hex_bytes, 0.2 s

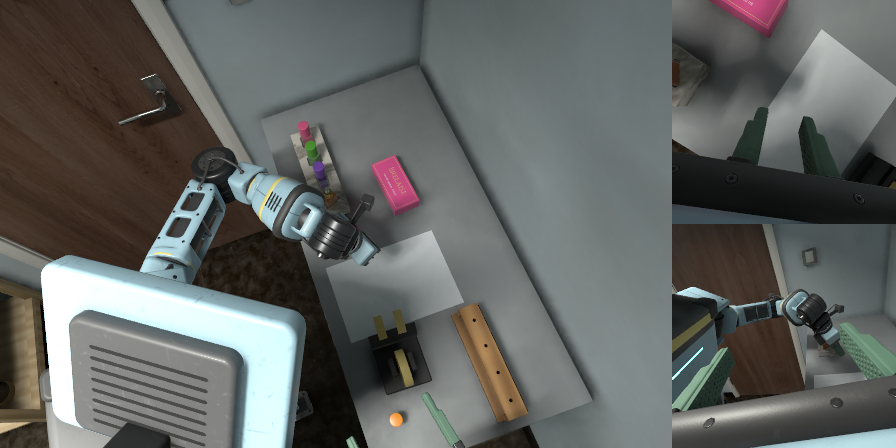R -5 730 -12, -48 7 88, 88 2 48, 110. L -46 1020 362, 27 93 26, 66 2 -75, 34. Base. Camera 1171, -10 92 37, 99 11 0

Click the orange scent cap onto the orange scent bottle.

800800800800800800000758AB279875E8729729A9800800800
